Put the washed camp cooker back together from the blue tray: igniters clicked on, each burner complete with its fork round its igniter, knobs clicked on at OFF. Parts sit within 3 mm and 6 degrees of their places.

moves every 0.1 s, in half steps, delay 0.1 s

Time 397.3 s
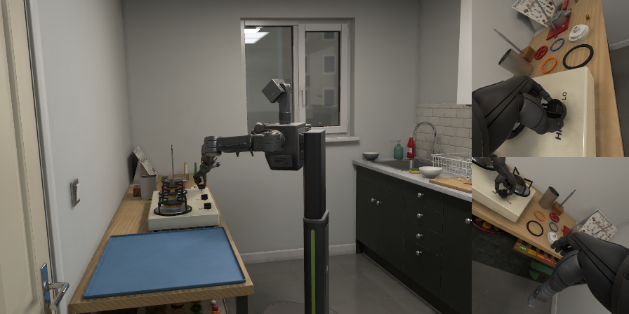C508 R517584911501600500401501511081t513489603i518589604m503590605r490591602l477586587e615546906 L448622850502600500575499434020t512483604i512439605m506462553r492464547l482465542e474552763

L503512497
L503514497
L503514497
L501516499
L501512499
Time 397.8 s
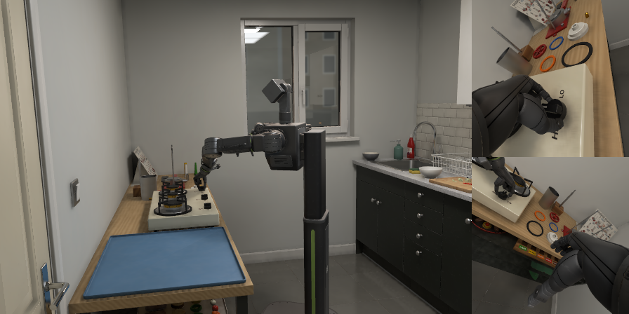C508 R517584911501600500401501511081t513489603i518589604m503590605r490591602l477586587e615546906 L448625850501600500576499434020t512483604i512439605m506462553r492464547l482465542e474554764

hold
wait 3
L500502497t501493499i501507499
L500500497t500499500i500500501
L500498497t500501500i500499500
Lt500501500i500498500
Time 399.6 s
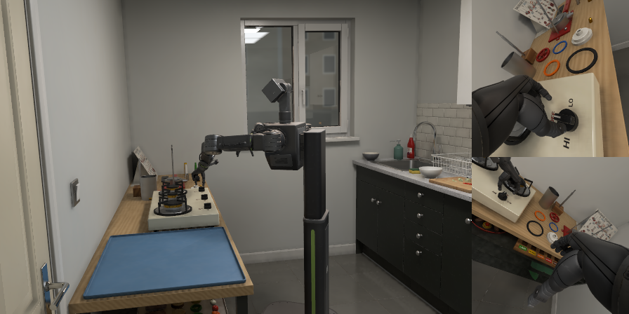C508 R517584911501600500401501511081t513489603i518589604m503590605r490591602l477586587e615546906 L444618853501600500575499434031t513491605i512431605m505464562r492466553l482467547e474550765

L481496512r500500502l500500501
Ll500500501
Ll500500501
Ll500500501
Ll500500501
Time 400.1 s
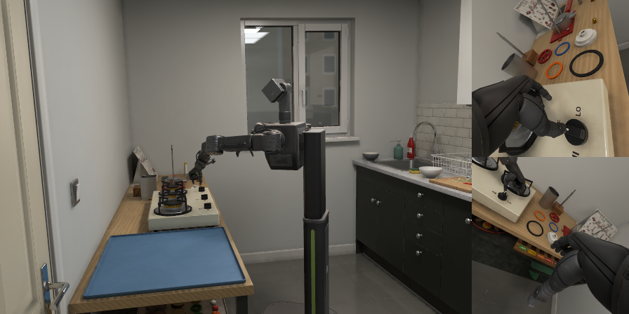C508 R517584911501600500401501511081t513489603i518589604m503590605r490591602l477586587e615546906 L441617855502600500575499434031t513491605i512431605m505464562r492466555l482467549e476551769

hold
hold
hold
L500498494
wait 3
Re496512501 L503508497
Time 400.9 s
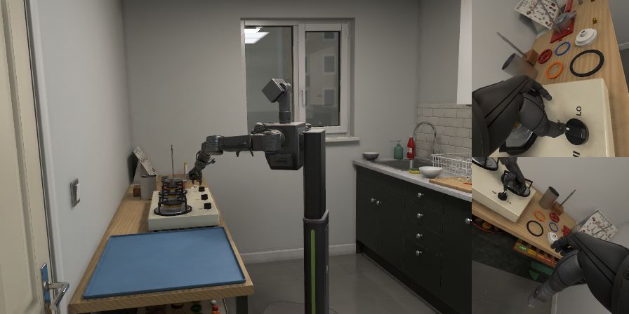C508 R517584911501600500401501511081t513489603i518589604m503590605r490591602l477586587e615546906 L441617855501600500575499434031t513491605i512431605m505464562r492466555l482467549e476551768

L504516499
L504520499
L503516500
L501514499
L503512497
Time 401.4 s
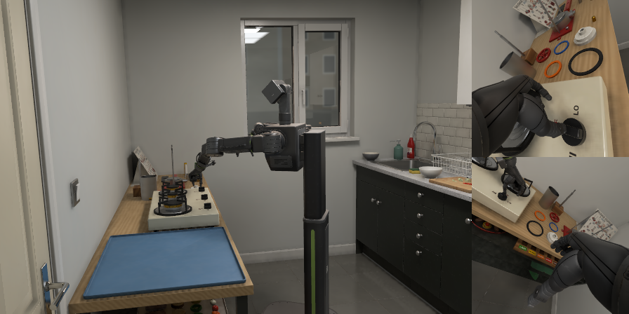C508 R517584911501600500401501511081t513489603i518589604m503590605r490591602l477586587e615547906 L441620855501600500575499434032t512492604i512431605m505464562r492466555l482467549e476554769

L502514496
L502516496
L500516497500500500500t501500500
hold
hold
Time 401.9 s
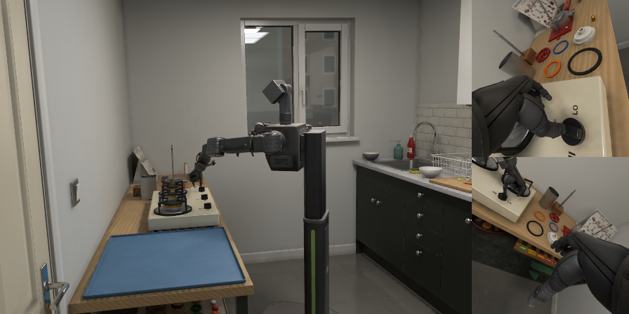C508 R518584911501600500401501511081t513489603i518589604m503590605r490591602l477586587e614547906 L441620855502600499575498434031t512491604i512431605m505464562r492466555l482467549e476554769

Lt502499501
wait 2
L500518497
L500520497
L500522497t502499501
hold
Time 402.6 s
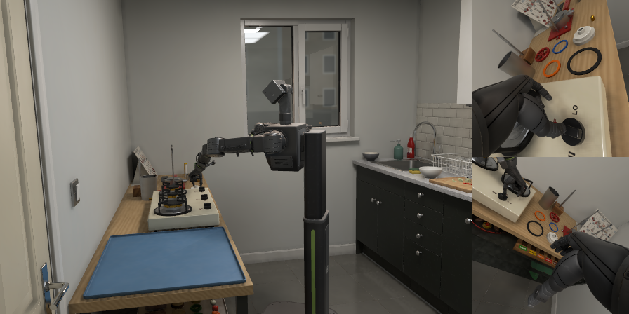C508 R518584910500600500401501511081t513489603i518589604m503590605r490591602l477586587e614547906 L441620855503600499575497434031t512491604i512431605m505464562r492466555l482467549e477554770

Lt503499501
hold
hold
L500524497
L502528496
hold
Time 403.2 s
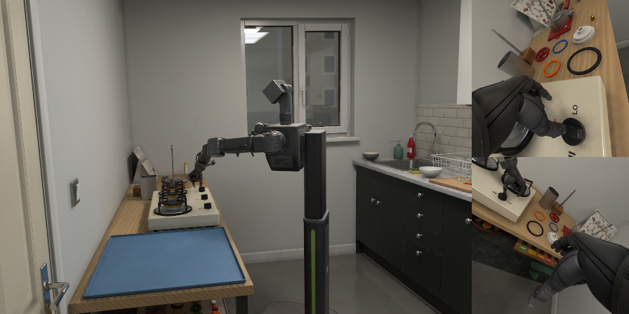C508 R518584910500600500401501511081t513489603i518589604m503590605r490591602l477586587e614547906 L441620855503600499575497434032t512492605i512431605m505464562r492466555l482467549e477555770

hold
Lt503499500
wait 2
L500504497t504500501
L503482497
L503456497
L503428497
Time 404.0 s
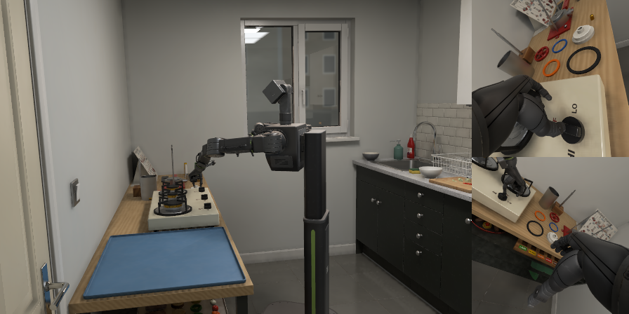C508 R517584911501600500401501511081t513489603i518589604m503590605r490591602l477586587e614547906 L441620855503600498575496434030t513490605i512431605m505464562r492466555l482467549e476555770

Re500500500 L503396494t498501500e492440486
L503378494e496430487
L502376496
L503388497
L501412499t499500500
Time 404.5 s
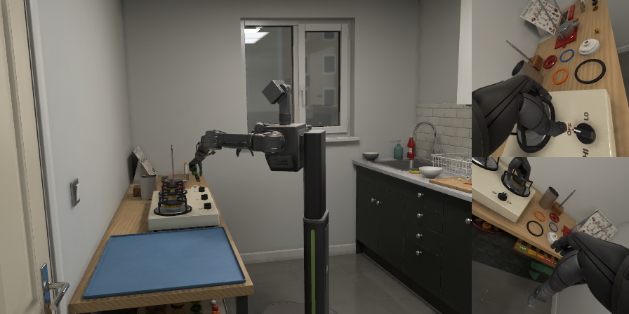C508 R518584910500600500401501511081t513489603i518589604m503590605r490591602l477586587e615548906 L441601855501600500575499434031t514491605i512431605m505464562r492466555l482467550e475543766

L502438496
L502464496
L502482496
hold
hold
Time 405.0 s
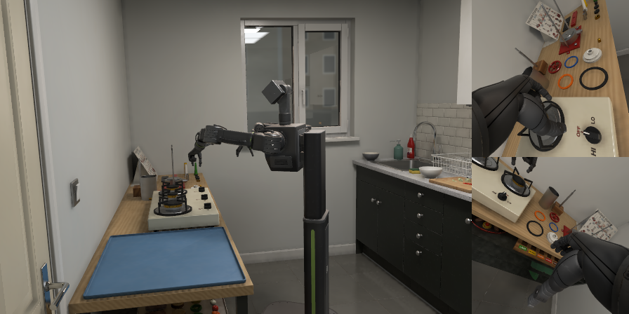C508 R517584911501600500401501511081t513489603i518589604m503590605r490591602l477586587e615548906 L441588855502600500575499434031t513491605i512431605m505464562r492466555l482467550e475537765

hold
hold
hold
hold
hold
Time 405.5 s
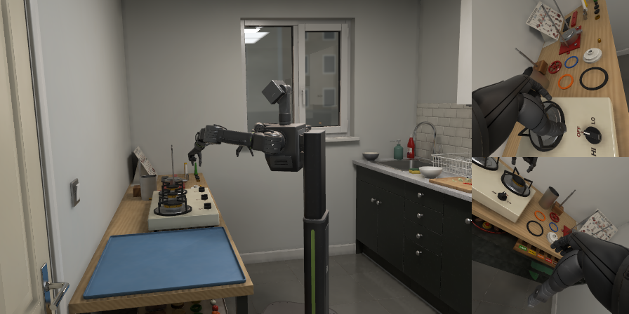C508 R517584911501600500401501511081t513489603i518589604m503590605r490591602l477586587e615548906 L441588855502600500575498434031t513491605i512431605m505464562r492466555l482467550e475537765

hold
hold
hold
hold
hold
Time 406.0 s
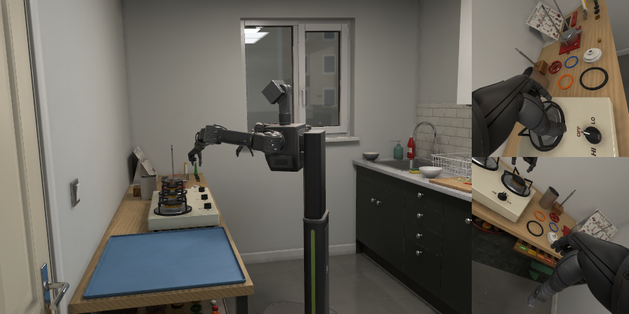C508 R517584911501600500401501511081t513489603i518589604m503590605r490591602l477586587e615548906 L441588855502600500575498434031t513491605i512431605m505464562r492466555l482467550e475537765

done
